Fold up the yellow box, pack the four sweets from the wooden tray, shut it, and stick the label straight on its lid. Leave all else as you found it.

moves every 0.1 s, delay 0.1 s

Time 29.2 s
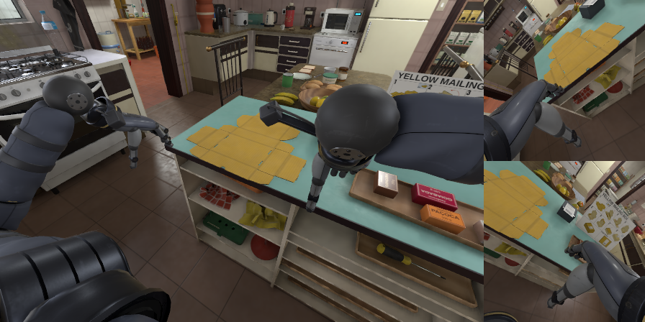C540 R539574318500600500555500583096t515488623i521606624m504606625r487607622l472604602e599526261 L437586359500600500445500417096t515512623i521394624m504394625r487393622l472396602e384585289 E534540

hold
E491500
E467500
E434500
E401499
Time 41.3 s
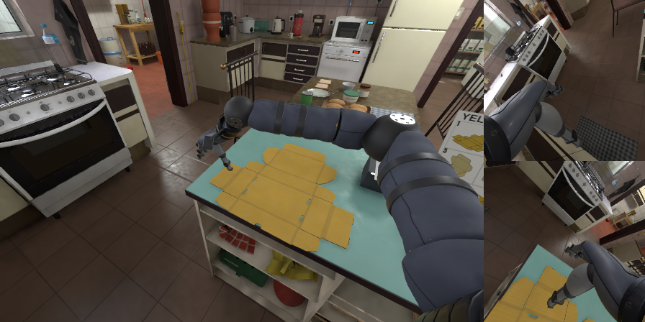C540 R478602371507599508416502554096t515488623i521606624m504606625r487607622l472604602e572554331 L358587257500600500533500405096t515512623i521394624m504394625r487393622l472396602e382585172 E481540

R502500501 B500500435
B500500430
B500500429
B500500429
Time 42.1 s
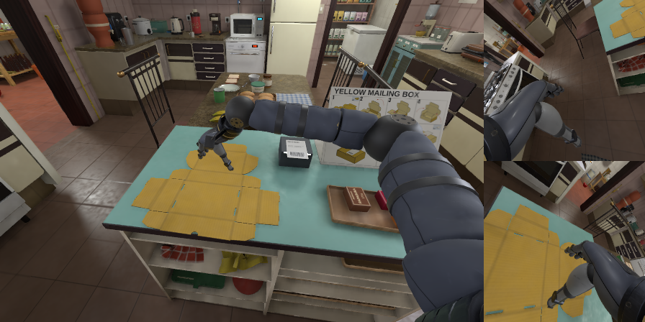C540 R478602371507599508416502554096t515488623i521606624m504606625r487607622l472604602e572554331 L358586257500600500533500405096t515512623i521394624m504394625r487393622l472396602e381585172 E481540

B500500474
R498500499 B500500488
L499500498
hold
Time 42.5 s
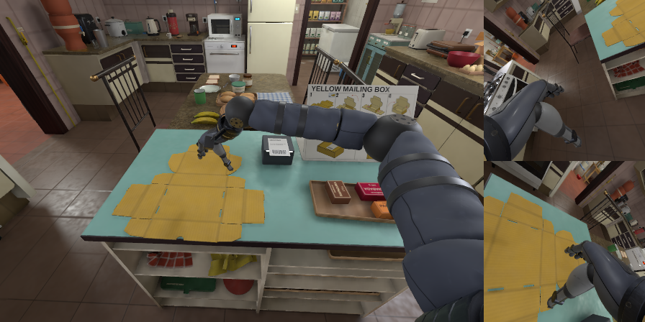C540 R478602370507599508416502554096t515488623i521606624m504606625r487607622l472604602e572554331 L358586257500600500533500405096t515512623i521394624m504394625r487393622l472396602e381585172 E481540

hold
hold
hold
hold
L499501500
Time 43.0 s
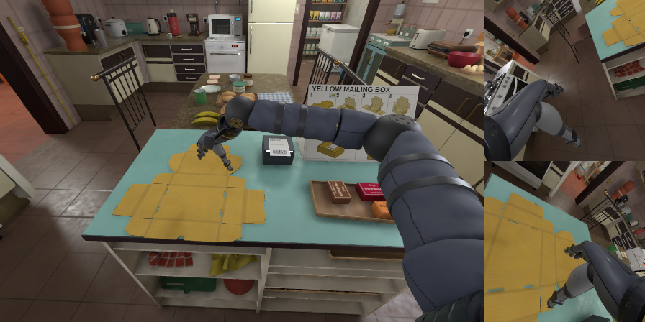C540 R478602371507599508416502554096t515488623i521606624m504606625r487607622l472604602e572554331 L358586256500600500533500405096t515512623i521394624m504394625r487393622l472396602e381585172 E481540

L499502501501501499500
L498504503501501498500e501507502
L497506504502501498500e501509505
L496508506503502497500e502511506
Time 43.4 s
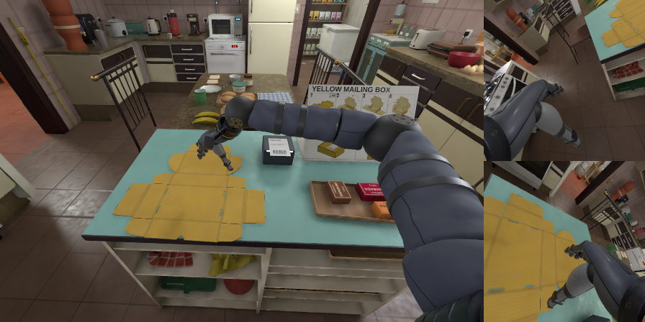C540 R478602371507599508416502554096t515488623i521606624m504606625r487607622l472604602e572554331 L357588258502600502531501405096t515512623i521394624m504394625r487393622l472396602e382588173 E481540

L496510507503503496500e502513508
L496512510504504496500e502515510
L496515513505504495500e503517512
L496516517505505495500e503518515
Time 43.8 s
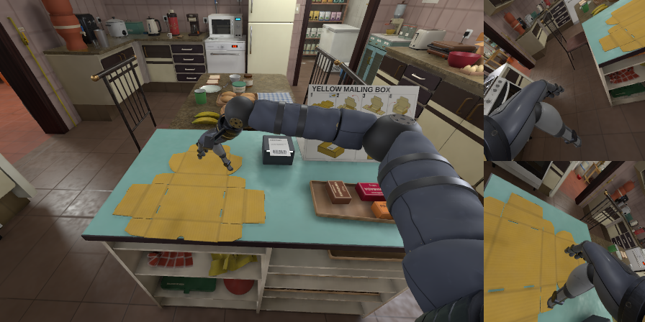C540 R478602371507599508416502554096t515488623i521606624m504606625r487607622l472604602e572554331 L355594262509599508526505404096t515512623i521394624m504394625r487393622l472396602e382594178 E481540

L498517521506506495500e502519519
L500518525507507495500e502520522
L502519530507508495500e503520526
L505518535508509495500e503519530
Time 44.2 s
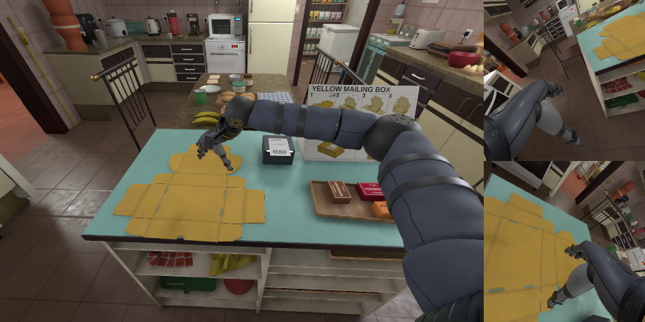C540 R478602371507599508416502554096t515488623i521606624m504606625r487607622l472604602e572554331 L355602274518597515516512402096t515512623i521394624m504394625r487393622l472396602e383602188 E481540

L509517540508510495500e503518533
L513515545508511496500e502517537
L517513551509512497500e503514541
L522511556509513497500e504511544
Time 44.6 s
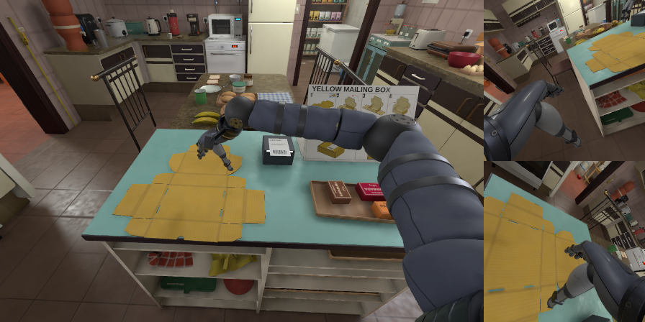C540 R478602371507599508416502554096t515488623i521606624m504606625r487607622l472604602e572554331 L361608294528593523500524403096t515512623i521394624m504394625r487393622l472396602e384609204 E481540

L529509560507513497500e504507547
L537507563506513497500e505504550
L543504564505514498500e506500551
L547500563505514500500e506495551
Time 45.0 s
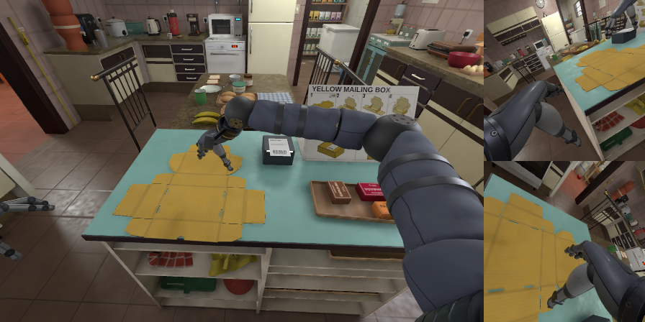C540 R478602371507599508416502554096t515488623i521606624m504606625r487607622l472604602e572554331 L377611322537590524481533407096t515512623i521394624m504394625r487393622l472396602e386610226 E481540

L550496561504514501500e507490550
L552493557503513503500e508485549
L553492552502512505500e509482546
L552492546501511506500e510479543
